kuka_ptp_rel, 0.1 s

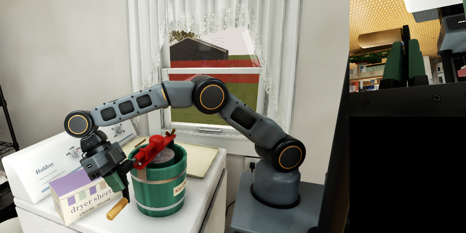R joints -33 43 61 16 100 -147, 472 313 184, -50 1 -86, -2 -100 0, 7. Torso joints 548. Base. Camera 138 698 525, 38 -87 -31, -92 -39 -4

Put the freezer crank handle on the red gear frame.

PTP_REL {A1 0.24, A2 -0.31, A3 0.54, A4 -0.11, A5 -0.16, A6 -0.29}
GRIP(0.0)
